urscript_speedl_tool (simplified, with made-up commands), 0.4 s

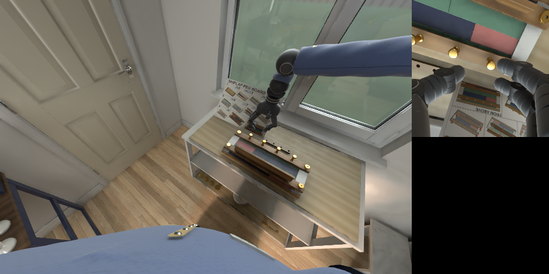R 308 569 554, -3 100 0, -93 -2 38, 43, tips 0 -33 177, 15 32 178, -15 32 178. Base. Camera 1515, 0 76 65, 100 0 0

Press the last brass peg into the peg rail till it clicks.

speedl(in_tool([0.017, -0.017, -0.042, 0.03, -0.03, 0.00]), a=5)
rq_move(181)
set_thumb([0.000, 0.000, 0.000])
set_index([0.000, 0.000, 0.000])
set_middle([0.000, 0.000, 0.000])
set_base([0.000, 0.000, 0.000])
